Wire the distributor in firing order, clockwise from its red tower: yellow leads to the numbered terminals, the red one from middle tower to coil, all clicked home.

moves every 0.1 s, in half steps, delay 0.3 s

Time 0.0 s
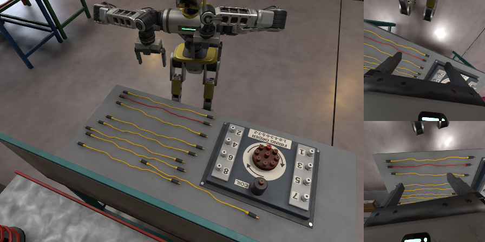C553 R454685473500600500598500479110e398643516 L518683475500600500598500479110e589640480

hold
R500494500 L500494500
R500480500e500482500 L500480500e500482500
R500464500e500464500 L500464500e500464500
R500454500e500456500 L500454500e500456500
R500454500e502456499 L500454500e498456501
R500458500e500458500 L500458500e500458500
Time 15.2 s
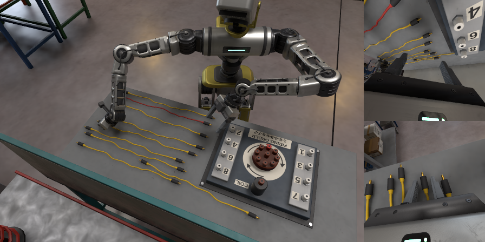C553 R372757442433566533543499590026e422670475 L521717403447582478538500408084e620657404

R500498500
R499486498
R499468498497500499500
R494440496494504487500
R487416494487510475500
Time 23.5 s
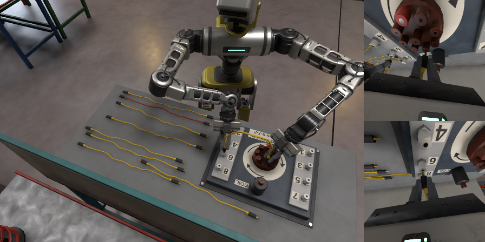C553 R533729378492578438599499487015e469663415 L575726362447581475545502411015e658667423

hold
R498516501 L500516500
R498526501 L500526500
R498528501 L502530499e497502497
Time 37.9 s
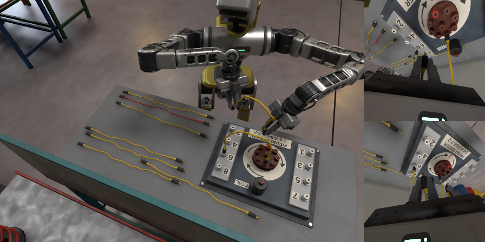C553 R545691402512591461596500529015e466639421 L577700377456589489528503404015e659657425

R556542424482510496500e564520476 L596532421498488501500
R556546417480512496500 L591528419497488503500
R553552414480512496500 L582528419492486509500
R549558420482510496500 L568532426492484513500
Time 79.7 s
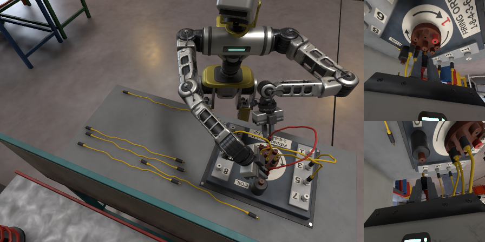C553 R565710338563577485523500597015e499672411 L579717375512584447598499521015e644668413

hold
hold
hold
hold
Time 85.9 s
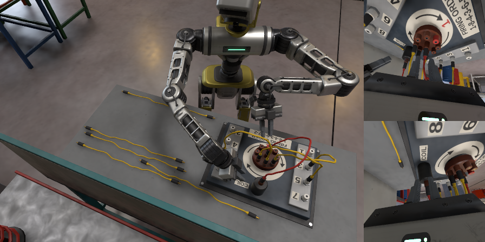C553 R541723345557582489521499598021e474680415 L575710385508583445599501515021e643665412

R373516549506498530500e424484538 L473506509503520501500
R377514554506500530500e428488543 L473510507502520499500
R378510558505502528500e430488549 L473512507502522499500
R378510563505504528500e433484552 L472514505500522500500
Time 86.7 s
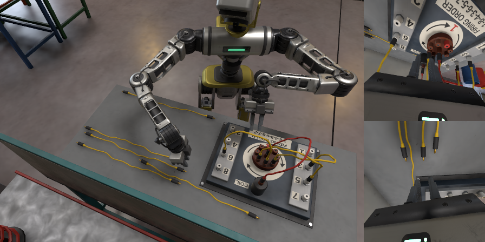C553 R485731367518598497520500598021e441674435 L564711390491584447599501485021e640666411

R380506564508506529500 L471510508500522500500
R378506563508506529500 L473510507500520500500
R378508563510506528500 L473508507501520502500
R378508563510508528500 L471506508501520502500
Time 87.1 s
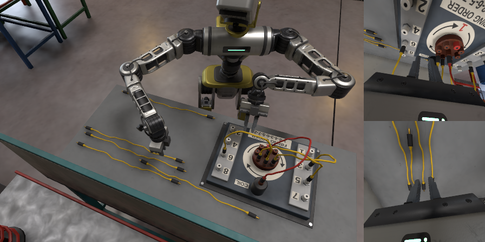C553 R458732382496600502525499597021e431671449 L557714391483585450595501468021e638668410

R379506560508506529500 L470504510500520500500
R377506561510506528500 L470504510500520500500
R377506561510506528500 L470504510498522501500e490494495
R378504558510506528503 L470502510498522501512e490496495
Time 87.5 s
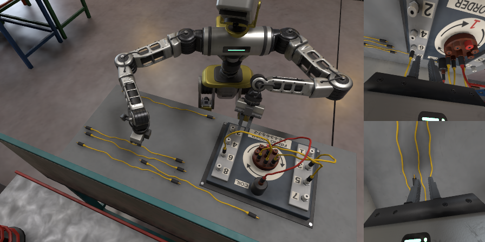C553 R428733397472596509531500595021e425670461 L550716393474585454588501452021e636669409

R379502560509504527500 L470500512498522501500e488502496
R379502560508504525506 L468500513500522500516e485500494
R380504562508504525500 L465500514500524500500
R381504561508504525503 L463500515500526500513
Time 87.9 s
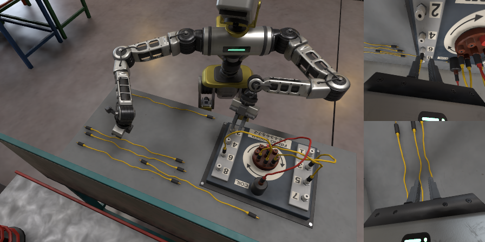C553 R404734409456588517535499594024e423669471 L544716395467584458580501440033e633669408

R381506561510502524500 L457502517499530503500
R385510560510502522503 L451502519499536503512
R405520549506502519500 L446500521499540503500
R429528535505502515503 L443500519497540503513
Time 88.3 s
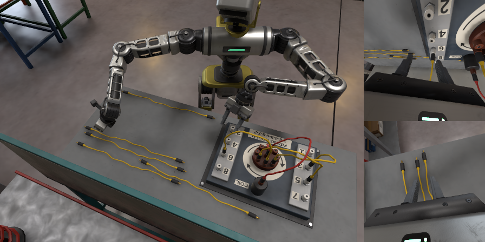C553 R377735423441577524538500593030e422669477 L536716398460584464567500426059e629669406

R462532517 L456500515497530503500
R487530505 L475500508499518503500
R500518500 L491498503
hold
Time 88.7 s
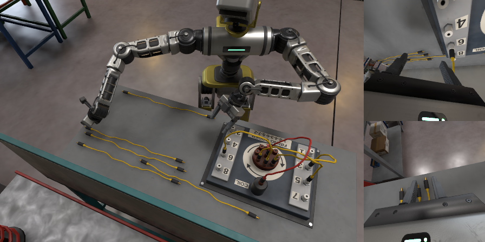C553 R357741433432567529539499592036e422671475 L524716403449583477541500409084e623670405

R502502499501500502500
hold
hold
R499512498498500501486e501496489
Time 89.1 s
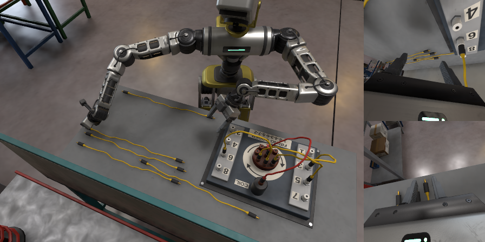C553 R357743433432567529539499592036e422672474 L522716403447582479538500407084e623670405

R499528496e505502484
R500534494
R501540497499498498500
R501538497
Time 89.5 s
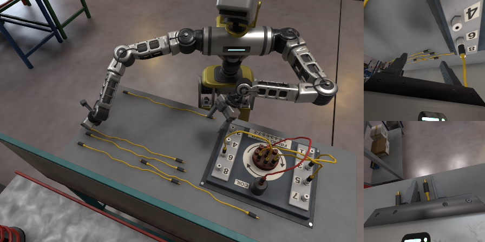C553 R357746433431567529539501592022e423672472 L522716403447582479538500407084e623670405

R500532500500500500500
R499524498
R500516500
R500508500
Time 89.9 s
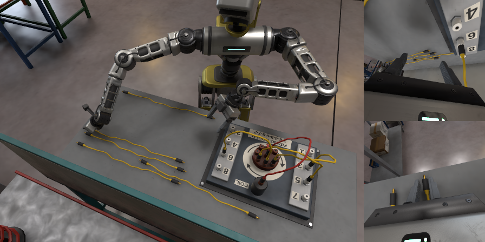C553 R357754432432567528538500592022e424676468 L522716403447582479538500407084e623670405

R500502500500500500478
hold
R500500500
hold
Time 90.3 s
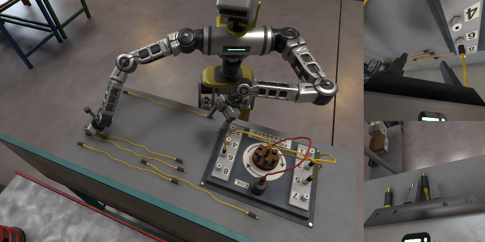C553 R357757432432567528538500592016e425678467 L522716403447582479538500407084e623670405

R500498500
R503486501
R507468502499500496500
R525446504496502489500
R546426505491506480500
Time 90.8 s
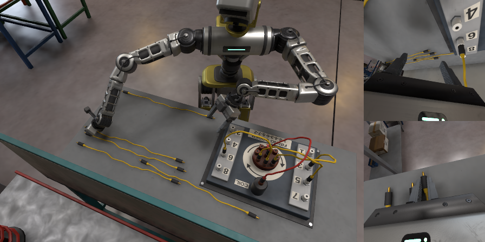C553 R357755432432567528538500592015e424677468 L522716403447582479538500407084e623670405

R568412508485508469500
R586406511483510462500
R598406509481510458500
R603410505480512458500e502482569
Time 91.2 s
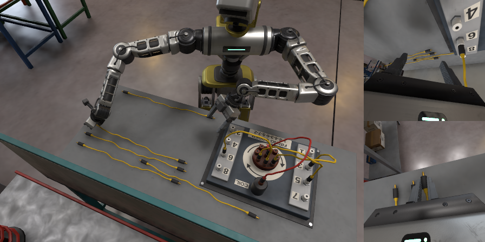C553 R369738434446581524542501591015e421667481 L522716403447582479538500407084e623670405

R611414503480512458500e507494557
R616418499478514459500e505500547
R620424493478514459500
R623428490478514461500
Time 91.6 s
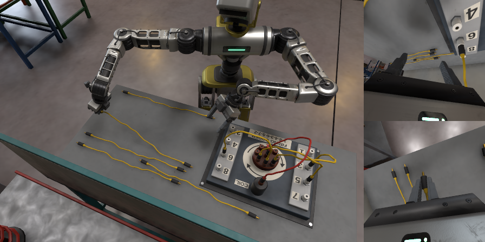C553 R389720435471595515549501587015e422663497 L522716403447582479538500407084e623670405

R624430485477518463500
R624432481478520465500
R621432478476520468500
R616430473475522470500e501508504
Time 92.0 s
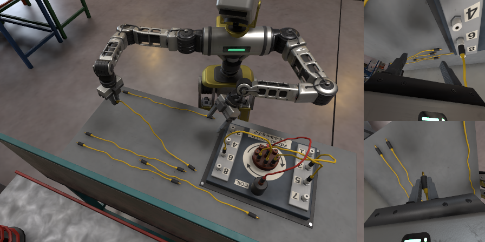C553 R416704433499600499559502581015e423663504 L522716403447582479538500407084e623670405

R604430471478524474500e497508492
R590430467479526475500e498506482
R577428465480526479500
R567428469484524484500
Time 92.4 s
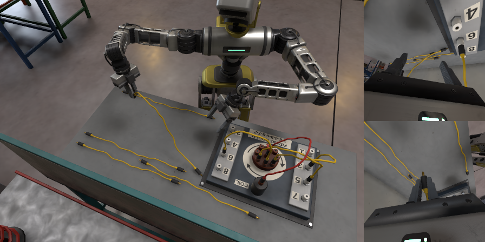C553 R440689428518596480572501570015e424664505 L522716403447582479538500407084e623670405

R560430478487518487500
R554434486489510491500
R551442495492500494500
R549450502494492496500 L500502500
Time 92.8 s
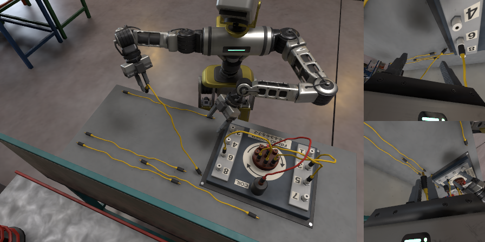C553 R457671421524590463583500555015e422663497 L522716403447582479538500407084e623670405

R546458510497488497500 L495508497
R541466516497484499500 L488520496e493508498
R535474516499482498500 L478538493e482518498
R530480515500482500500 L469556489499500503500e472530499
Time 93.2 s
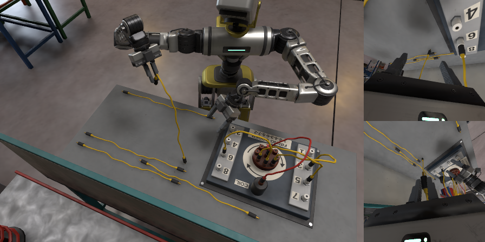C553 R468660422529588462580500560015e421661488 L522718403447582479538500408084e622671405

R523486511500486500500 L461570486
R518492509500490500500 L458578483
R511494509500492500500 L461574484
R508494506500494500500 L466562488
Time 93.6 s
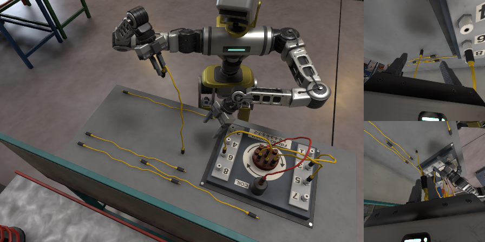C553 R474656425533588465572500569015e421659484 L514731400447582478538500408084e616677404

R505496503 L477542493
L485526494
hold
hold
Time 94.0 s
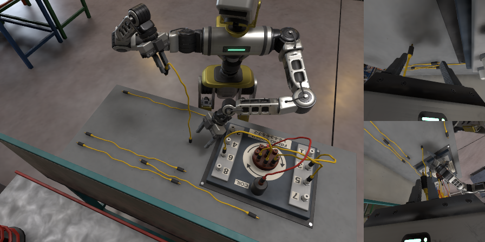C553 R475656426534588467570500572015e421658482 L508742398447582478538500407084e609685406

L502500499
hold
L500500500
hold
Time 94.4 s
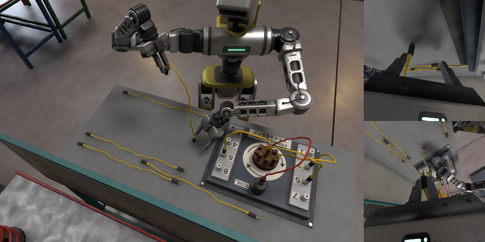C553 R475656426534588466570500572015e421658482 L507744398446582478538500408084e608686406

L500500500500502500500
L500500500
L504496501
L510490503501500497500
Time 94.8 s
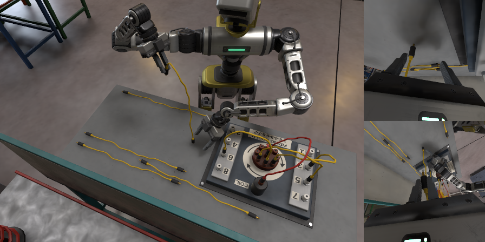C553 R475656426534588466570500572015e421658482 L507744398446582479537500407084e608686406

R501500502 L513484506503500495500
L515480508502500493500
R500500500 L517480507502500493500
L516482505503500495500
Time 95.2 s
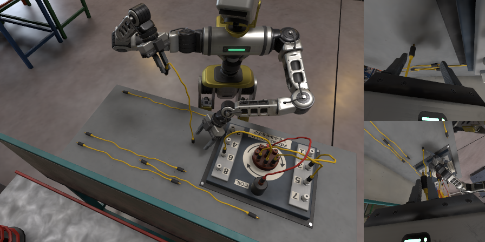C553 R475656427534588466570500572015e421658482 L510741399448583480537500407084e609684406

L512486504503500495500
L508488506
L505492503501500497500
hold
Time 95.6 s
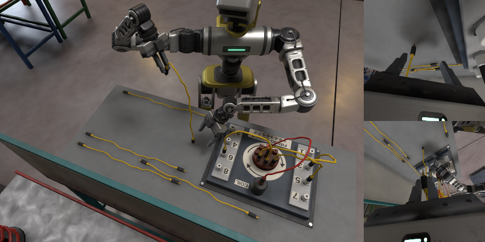C553 R475656426534588466570500572015e421658483 L513738399452585481537500407084e611681405

hold
hold
L492516509499500503490e492506501
L485530518499500504481
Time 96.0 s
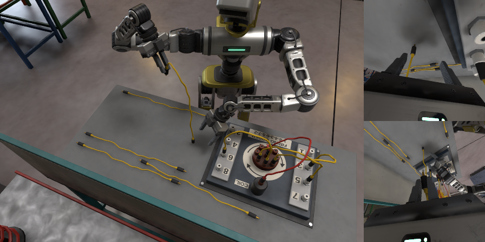C553 R475656426534588466570500572015e421658482 L513737400453586481537500407084e611680405

L480538522500500506500
L477540520500500506491
L472540518500500506500
L466538512500500506491
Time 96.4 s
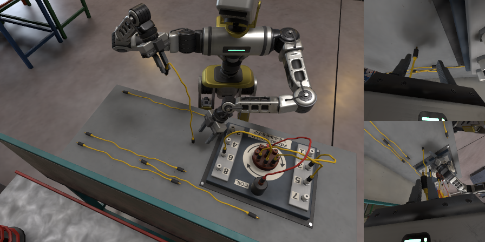C553 R475656426534588466570500572015e421658482 L510742403450585481537501407065e609684405

L466530505
L468522498499500503491
L475514494
L484506495500498500494
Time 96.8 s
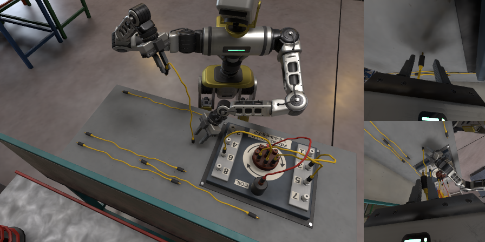C553 R475656426534588466570500572015e421658482 L503751405447582481537503407038e603691408

L492500496
L497500499500500500468
hold
hold
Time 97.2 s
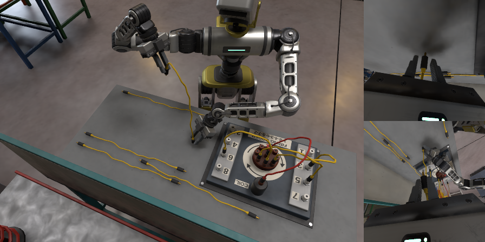C553 R475656426534588466570500572015e421658482 L499752404447582480538502408018e599693409

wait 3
R511504507500494500500 L502494499
R526508514503488501500 L502488499
R552512522504484505500 L502476499
R578516524504480505500 L505462496e507472489
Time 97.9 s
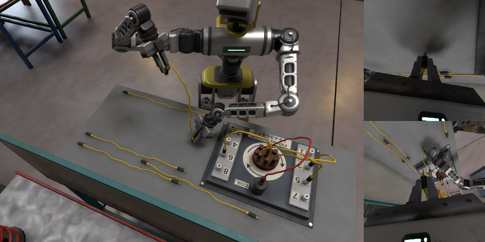C553 R476656427535588467568500573015e421658482 L500752405447582480538502407015e599692408

R602516514504480505500e514466430 L518440490e518456483
R614516501503486503500 L530420481501500497500
R612516487503496501500 L544408474
R599514479502502499500 L555400469501502497500
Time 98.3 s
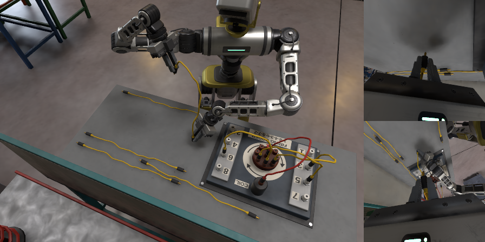C553 R492659431535590474558501581015e423654472 L501743404447582480538502407015e602686406

R582514474500506500500 L562396464501502496500
R569514472500508500500 L563398462503502495500
R561516475499508498500e541474448 L563400462503502495500e558436503
R557518474499510498500e541476454 L565400461
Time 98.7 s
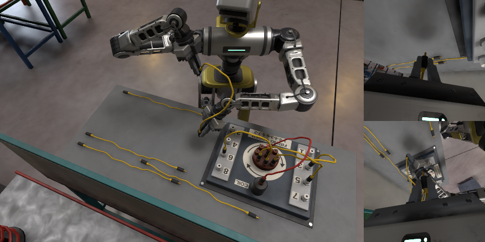C553 R514663427533591476558500582015e432645451 L513721397448584481537502407015e613673403

R555520475500510500500e543480454 L566400463501500496500
R553524476500510500500 L567402460501500496500
R550526474500512500500 L567402460501502496500
R552530474501514502500 L567402460
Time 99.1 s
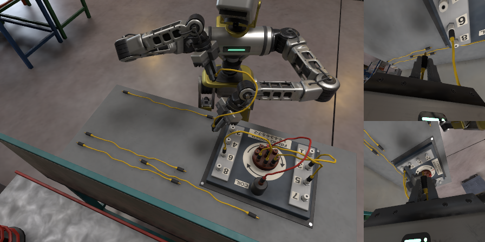C553 R527667422532591474563500577015e441640440 L527699388451585483536502407015e626660405

R554534473503514501500 L567400460
R555540471502514499500 L569402460
R556544466500518500500 L572406458498500501500
R559548463500520500500 L575412453497500503500e526466521
